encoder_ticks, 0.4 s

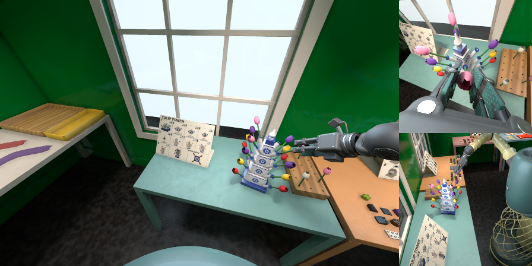R joints 147 74 43 136 -97 -48 64, 622 -258 412, 59 35 -73, 14 -93 -34, 27. Torso joints 651. Base. Camera 134 23 793, 76 21 -61, 27 -96 0
3717,2887,2534,3594,942,1505,2771,27,651,0,0,2048

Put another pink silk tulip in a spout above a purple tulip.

3711,2881,2532,3592,935,1512,2776,25,651,0,0,2048
